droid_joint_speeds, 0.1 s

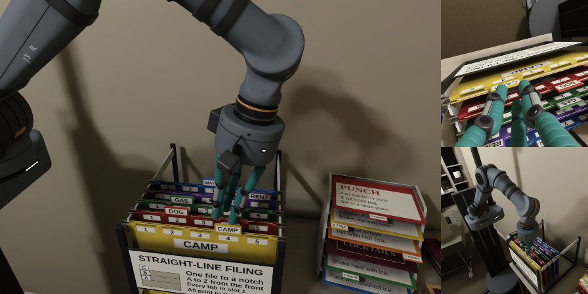R joints 3 -16 39 89 -18 76 -129, 552 88 311, -23 0 -97, -85 -49 20, 22. Torso joints 877. Camera 611 -329 674, -14 87 -47, 99 15 -2

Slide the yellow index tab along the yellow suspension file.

[0.00, 0.02, 0.05, -0.08, -0.02, 0.04, -0.02, 0.83, 0.000]
